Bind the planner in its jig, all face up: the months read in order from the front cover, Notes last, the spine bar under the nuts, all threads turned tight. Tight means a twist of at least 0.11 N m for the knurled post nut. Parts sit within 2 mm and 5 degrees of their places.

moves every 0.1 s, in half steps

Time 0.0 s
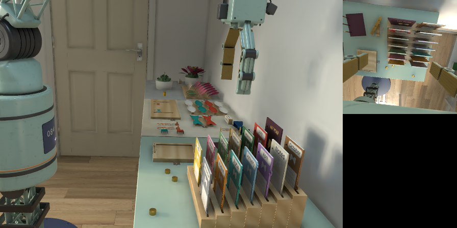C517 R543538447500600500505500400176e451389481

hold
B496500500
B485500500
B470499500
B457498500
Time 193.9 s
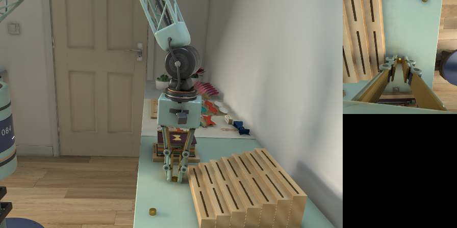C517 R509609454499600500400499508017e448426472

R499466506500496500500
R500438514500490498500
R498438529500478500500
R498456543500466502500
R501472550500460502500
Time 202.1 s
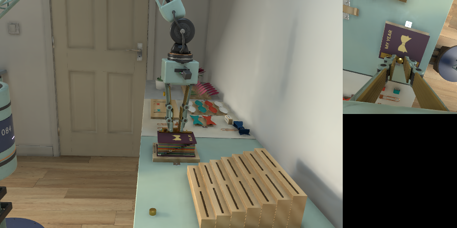C517 R508591512500600500404500472025e440410512

R500500500500416500500
R500498500500418500500
R500500500500418500500
R500500500500418500500
R500500500500418502500
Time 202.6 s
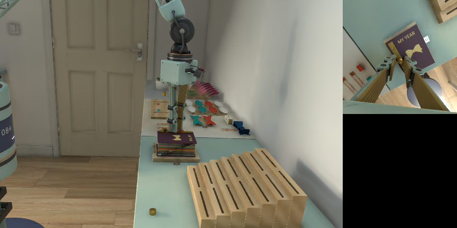C517 R508591512500600500450500413025e440410512

R500500500500418502500
R500500500500416500500
R498500500500416500500
R500500500500416500500
R500500500500418500500
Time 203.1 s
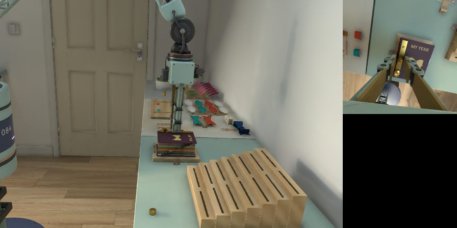C517 R508591512500600500525500403025e440410512

R500500498500418500500
R500500500500416500500
R500500500500416500500
R500500500500418500500
R500498500500418500500
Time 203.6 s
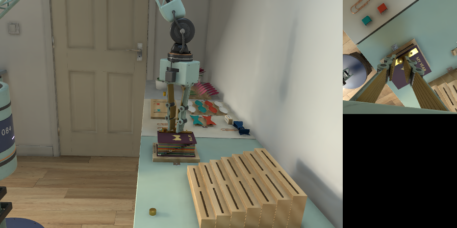C517 R508591512500600500585500447025e440410512

R500500500500418500500
R500500500500418500500
R500500500500416500500
R502500500500416500500
R500500500500416500500
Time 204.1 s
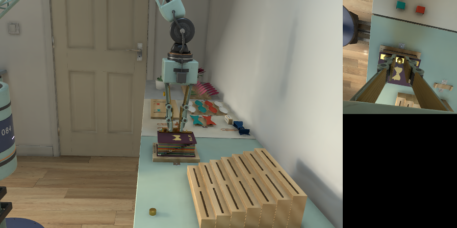C517 R508590512500600500598500521025e440410512

R500500500500418500500
R500500500500418500500
R500500500500418500500
R500500500500416500500
R500500500500416500500
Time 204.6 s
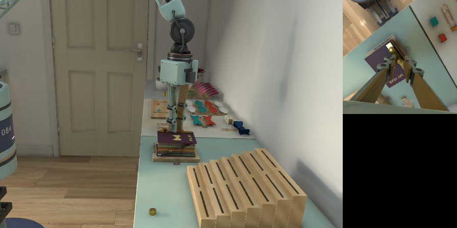C517 R508591512500600500562500578025e440410512

R500500500500420502500
R500500500500446502500
R500500500500478500500
hold
hold
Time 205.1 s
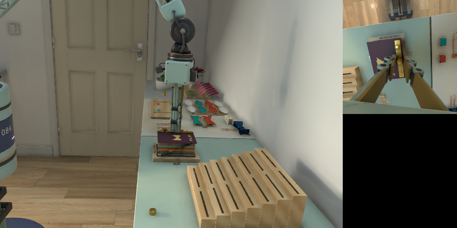C517 R508590512500600500519500598025e440410512

R500500500500500500475
hold
hold
hold
R500500500500504500500
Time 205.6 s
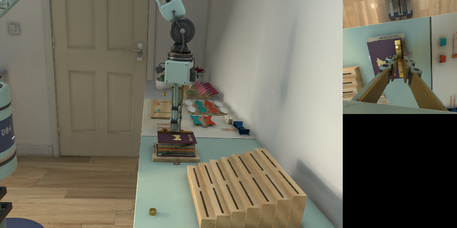C517 R508590512500600500519500598016e440410512

R500500500500528500500
R500500500500560500500
R500500500500578500500
R500500500500584500500
R500500500500584500500
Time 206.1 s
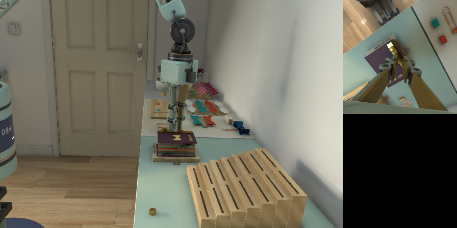C517 R508590512500600500565500576016e440410512

R500500500500582500500
R500500500500582500500
R500500500500584500500
R500500500500584500500
R500500500500584500500
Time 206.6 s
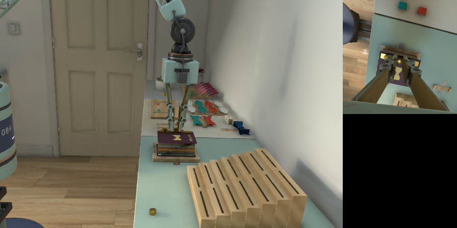C517 R508591512500600500600500510016e440410511

R500500500500584500500
R500500500500582500500
R500500500500582500500
R500500500500582500500
R500500500500584500500
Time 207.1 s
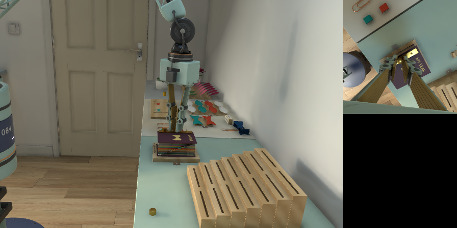C517 R508591512500600500578500438016e440410511

R500500500500584500500
R500500500500584500500
R500500500500582500500
R500500500500582500500
R500500500500584500500
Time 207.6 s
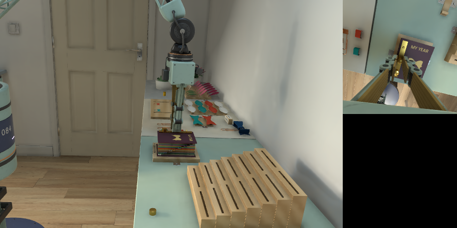C517 R508591512500600500513500401016e440410511

R500500500500584500500
R500500500500582500500
R500500500500582500500
R500500500500582500500
R500500500500584502500
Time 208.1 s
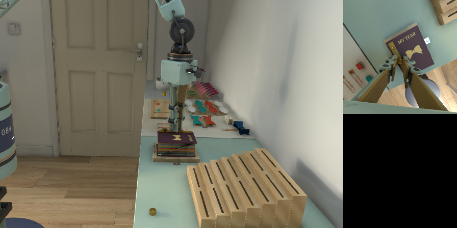C517 R508591512500600500441500419016e440410511

R500500500500584502500
R500500500500584500500
R500500500498582500500
R500500500500582500500
R500500500500582500500
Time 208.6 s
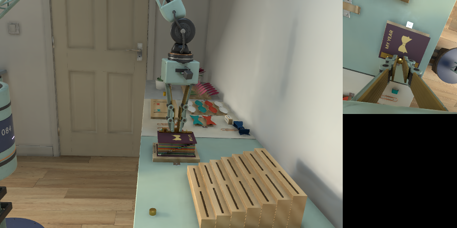C517 R508591512500600500401500483016e440410511

R500500500500584500500
R500500500500584500500
R498500500500584500500
R498500500500584500500
R500500500500582500500
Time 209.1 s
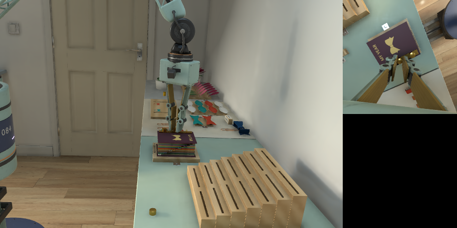C517 R508591512500600500413500550016e440410511

R500500500500582500500
R500500500500582500500
R500500500500584500500
R500500500500568500500
R500500500500536500500
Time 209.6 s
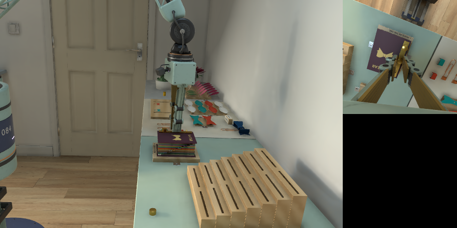C517 R508591512500600500476500597016e440410511

hold
hold
R500500500500498500510
R500500500500500500508
hold
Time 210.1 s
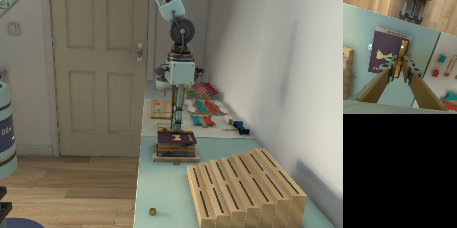C517 R508591512500600500480500598017e440410511

hold
R500500500500496500500
R500500500500468500500
R500500500500436500500
R500500500500420500500
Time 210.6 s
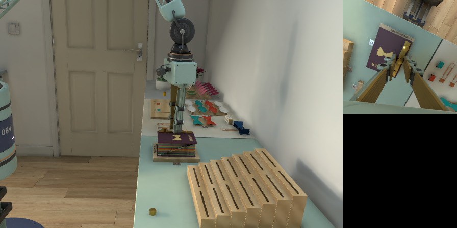C517 R508591512500600500465500594025e440410511

R500500500500418500500
R500500500500416500500
R502500500500416500500
R502500500500418500500
R500500500500418500500
